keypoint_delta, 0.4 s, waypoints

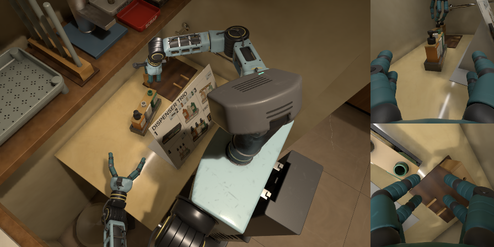R -124 906 698, -19 97 16, -27 -21 94, 33, tips 19 -25 130, 19 25 131, -19 25 131, -19 -25 131. L -200 935 291, 9 7 99, 99 13 -10, 112, tips 19 66 131, 19 -66 131, -19 -66 131, -19 66 131. Base. Camera 1099, 4 90 44, 100 -4 0

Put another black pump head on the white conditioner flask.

R537509666528503523473494497t500500500i500500500m500500500r500500500 L500500500501500501501500501 B500500500
